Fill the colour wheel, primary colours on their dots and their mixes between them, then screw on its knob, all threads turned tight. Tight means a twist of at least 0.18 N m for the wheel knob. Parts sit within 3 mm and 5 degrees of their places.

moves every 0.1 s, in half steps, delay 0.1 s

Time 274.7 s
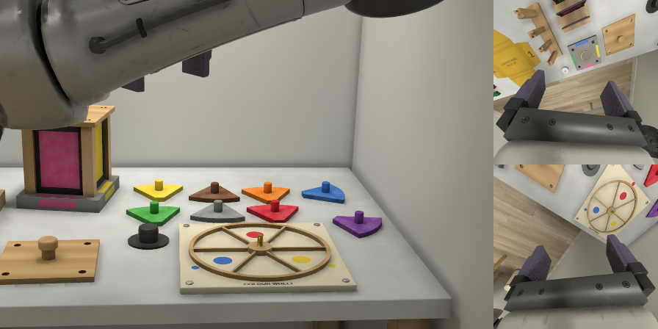C516 R477538471499600507565495576094e529496404 L388524496502600501590499457094e312477466

hold
B500500506
B500500520
B500500539
B500500554
B500500562
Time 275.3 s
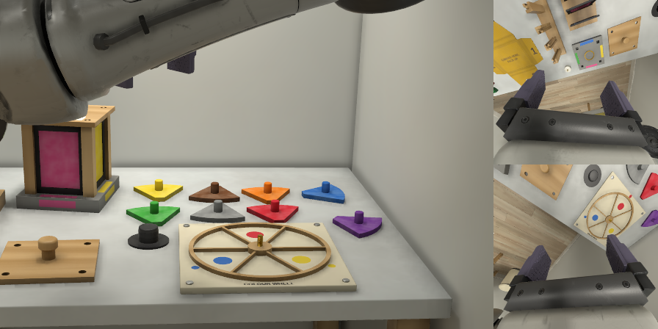C516 R471538477499600507559495580094e528496411 L380524496502600501593499464094e307477462

B500500562
B500500555
B500500540
B500500520
hold
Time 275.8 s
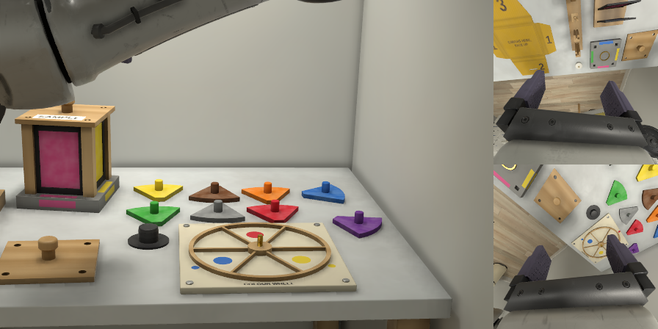C516 R452538492498600507544495590094e519496439 L359524494502600501598499482094e293477445

hold
hold
hold
hold
hold
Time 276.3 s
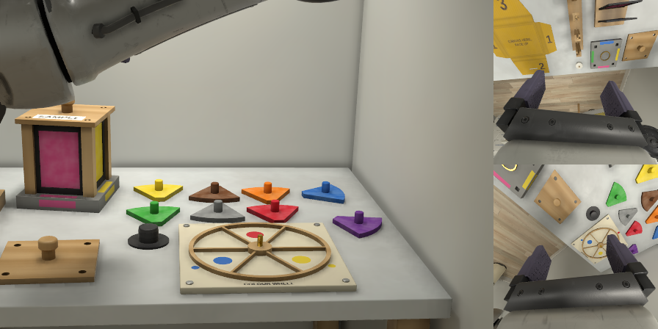C516 R452538492498600507544495590094e519496440 L360524494501600501598499482094e293477445

hold
R500508500e500508500 L500508500e500508500
R500524500e500524500 L500524500e500524500
R500540500e500540500 L500540500e500540500
R500544500e500546500 L500544500e500546500
R500538500e500540500 L500538500e500540500
R500524500e500524500 L500524500e500526500
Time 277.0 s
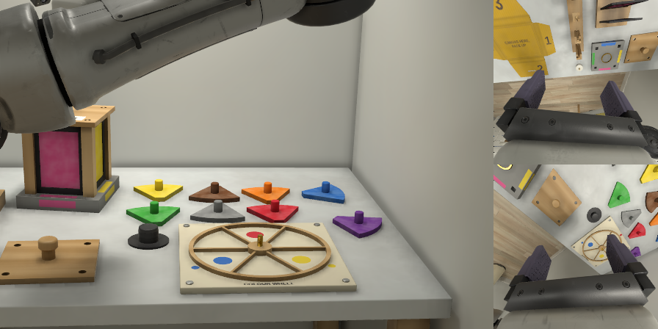C516 R452545492498600507544495590094e519503441 L360531494501600501598499482094e293484445

hold
hold
hold
R516512513502512503460
R536526528503526508460
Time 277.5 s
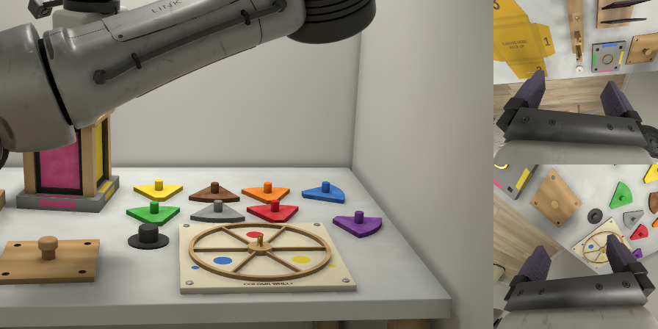C516 R452548492498600507544495590094e519506440 L360534494501600501598499482094e293487445

R558540545505540511460
R575548556509552513500
R583554562512560514460
R586556562513562513460
R586558562515564511467
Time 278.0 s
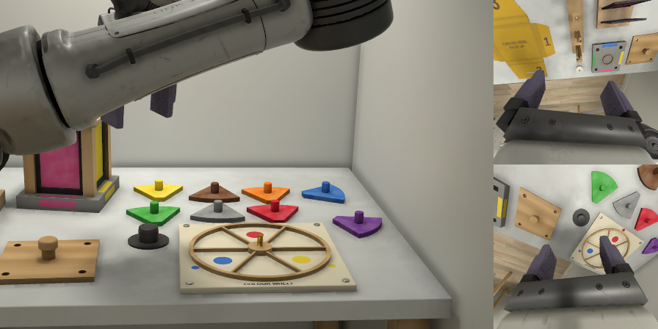C516 R467558503491599514574497568069e521507433 L360534494502600501598499482094e293487445

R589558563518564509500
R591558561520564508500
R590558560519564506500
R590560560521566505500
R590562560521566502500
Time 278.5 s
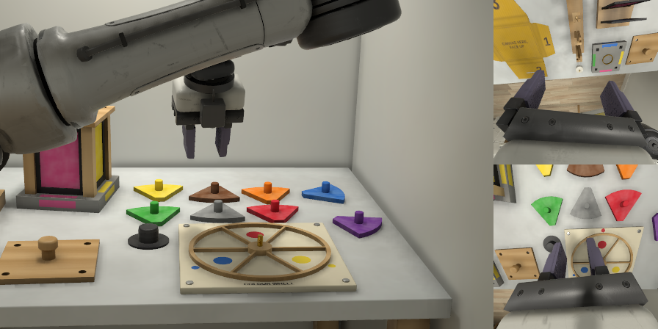C516 R490573519496594533599498517036e522507431 L360534494502600501598499482094e293487445

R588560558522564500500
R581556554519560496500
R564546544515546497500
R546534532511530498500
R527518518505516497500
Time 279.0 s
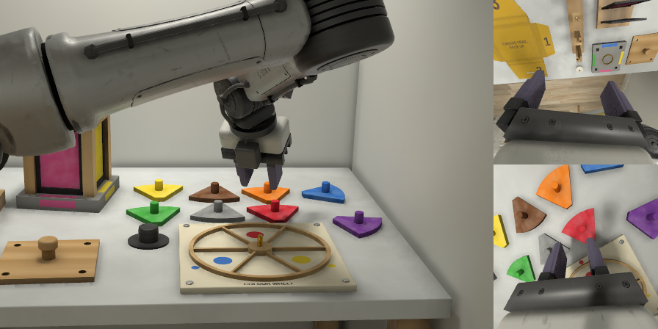C516 R510587533516588545594500466036e522515439 L360534494501600501598499482094e293487445

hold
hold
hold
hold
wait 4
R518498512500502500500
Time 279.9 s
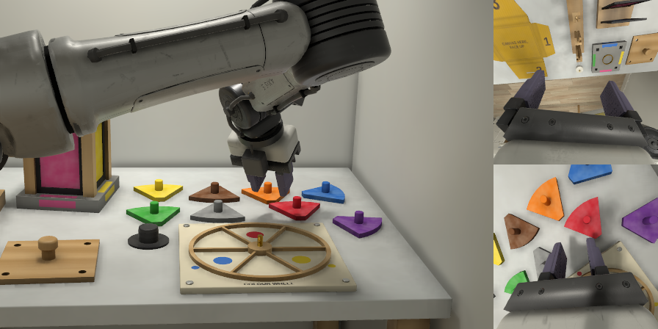C516 R514590535521587545591500459036e522517441 L360534494501600501598499482094e293487445

R537496523501504502500
R545496527503504501500
R540496523502504499500
R523498513
R508498504
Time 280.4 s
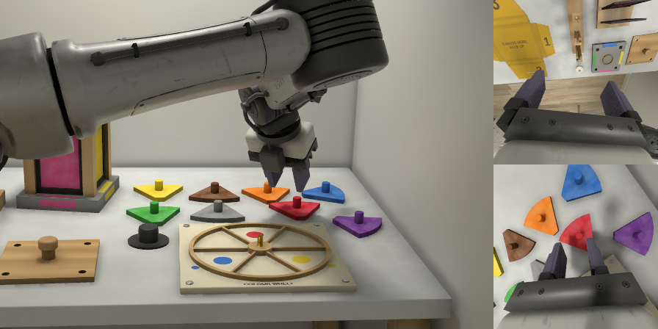C516 R521589540522586546590500457036e522520443 L360534494501600501598499482094e293487445

hold
R500500500
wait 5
R503508505
R506518508
R506528513498500501500
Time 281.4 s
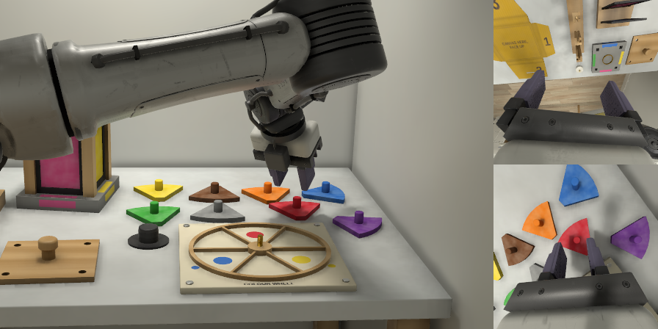C516 R523589541522586545590500456036e522521444 L360534494501600501598499482094e293487445

R509530516
R509530516
R507526514500500500490
R505522511
R504518509
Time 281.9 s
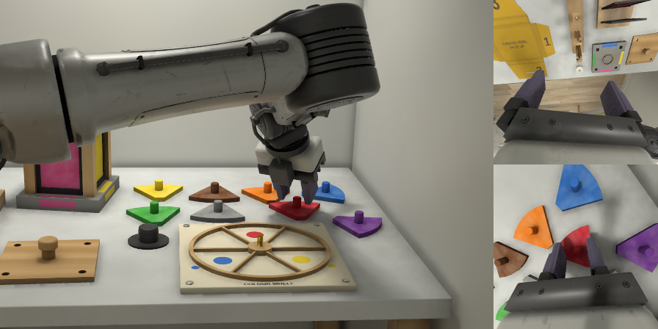C516 R525597545521587545590500456036e522527448 L360534494501600501598499482094e293487445

hold
R501504502
hold
R500500500500500500474
hold
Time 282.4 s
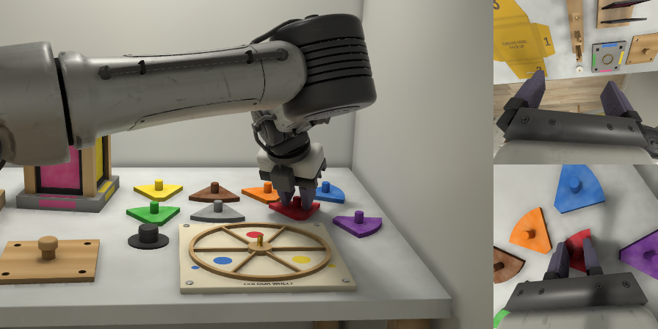C516 R525599546521587545590500456026e521529449 L360534494501600501598499482094e293487445

hold
hold
hold
hold
R500474500
R497448495
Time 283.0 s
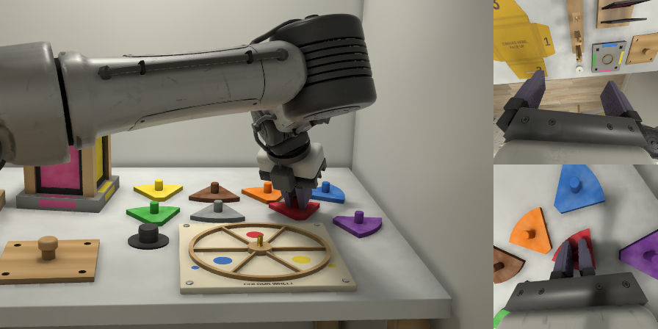C516 R525599546521587544590500456013e521529449 L360534494501600501598499482094e293487445

R485434467
R467442438
R454464408
R445486395e499424431
R443500391
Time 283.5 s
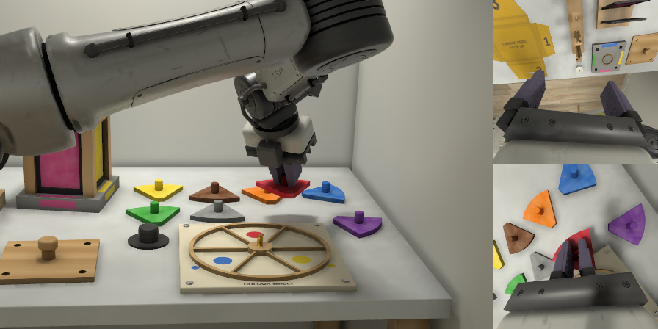C516 R518586532522587545590500456013e522514440 L360534494502600501598499482094e293487445

R445504399
R460516423
R474524452
R487520477
hold
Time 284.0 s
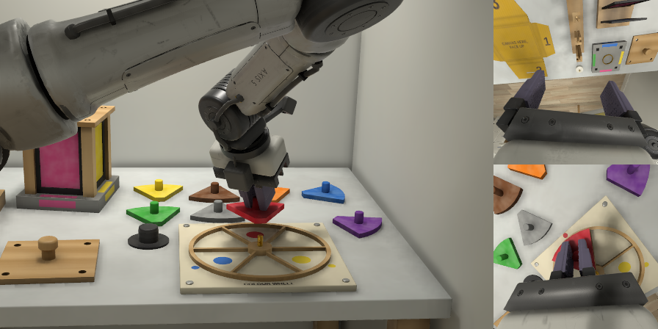C516 R508589512522587545590500456013e521504428 L360534494501600501598499482094e293487445

hold
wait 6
R502510499
R502522499500502500500
R501528502
R500528500
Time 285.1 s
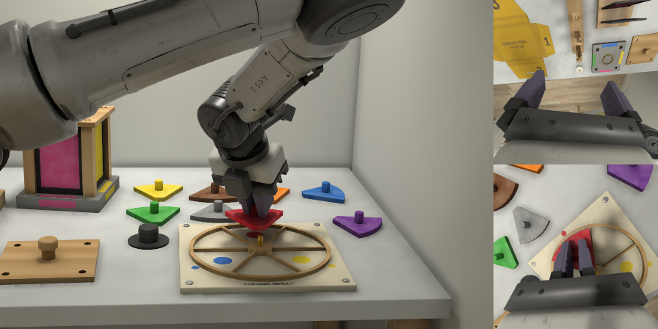C516 R508591512522587545590500456013e522505428 L360534494501600501598499482094e293487445

R500524500
R500518500
hold
hold
hold
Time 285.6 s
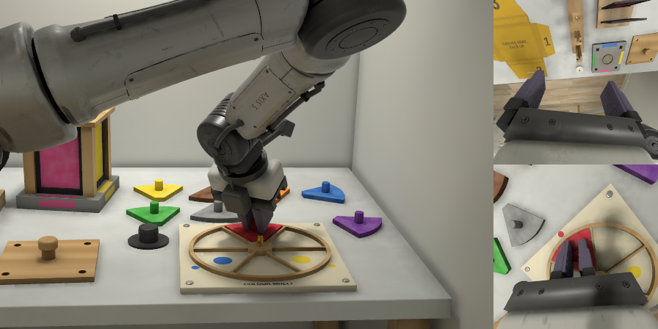C516 R508596512522587544590500456013e522508430 L360534494501600501598499482094e293487445

R500502500500500500523
hold
hold
hold
hold
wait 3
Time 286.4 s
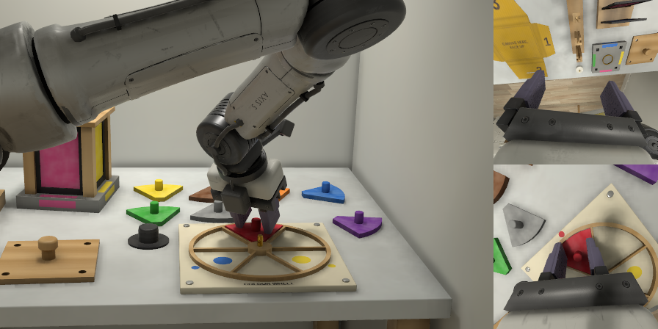C516 R508596512522587545590500456036e522508430 L360534494501600501598499482094e293487445

hold
hold
R496474505500496500500
R487452516500488500500
R461456549502468499500
R432480581500450500500
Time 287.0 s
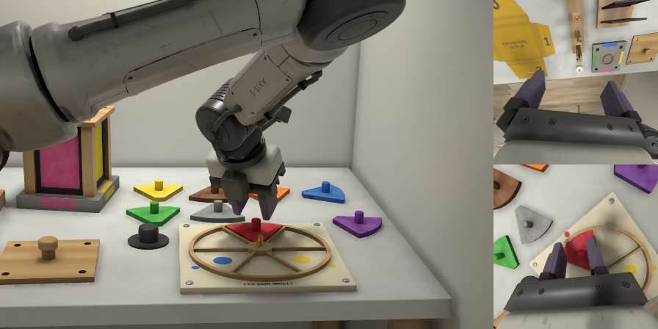C516 R506590514519587546592500461036e522506429 L360534494501600501598499482094e293487445

R411494600500440500500
R408498602501438502500
R409500601503436501500
R413500599502438499500
R414500598502438499500
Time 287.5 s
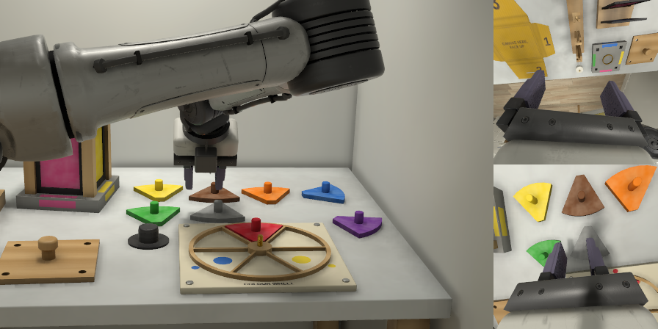C516 R484589539493587549599500514036e522522445 L360534494501600501598499482094e293487445

R418500593500442500500
R432504574501454502500
R453508552503470501500
R478508525502486499500
hold
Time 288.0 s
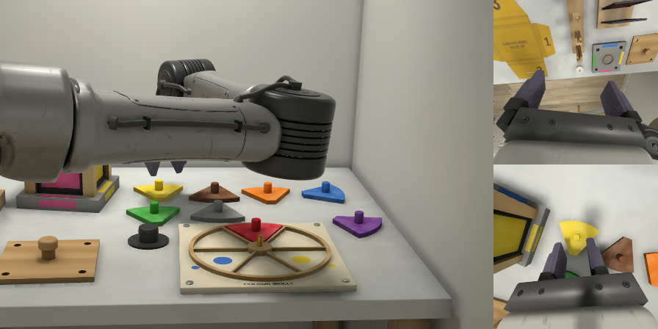C516 R467590558474586543586501551036e514550463 L359534494501600501598499482094e293487445

hold
hold
R500500500
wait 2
R497510509500498500500
R492522517
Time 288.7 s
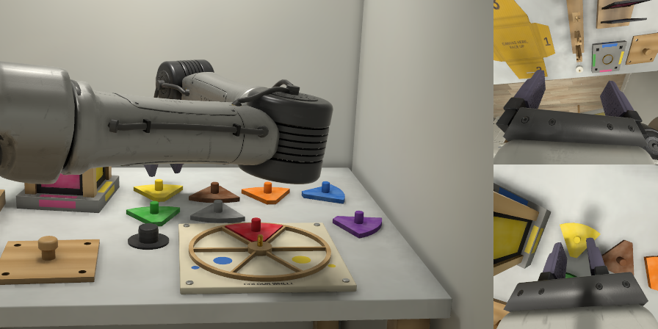C516 R467590558474586543586500551036e513551464 L360534494501600501598499482094e293487445

R488532521
R489532520500500500490
R491530516
R494524512
hold
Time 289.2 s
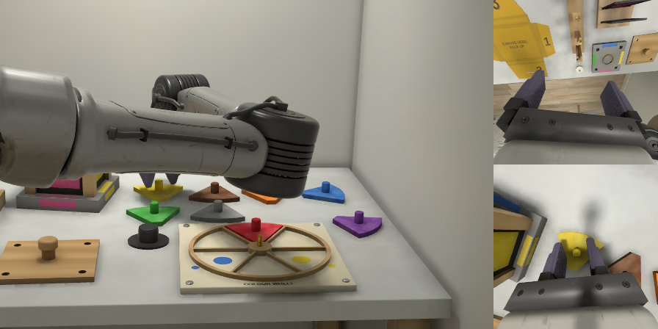C516 R464597563474587543585500552036e509557468 L360534494501600501598499482094e293487445

R498504501
hold
R500500500500500500474
hold
hold
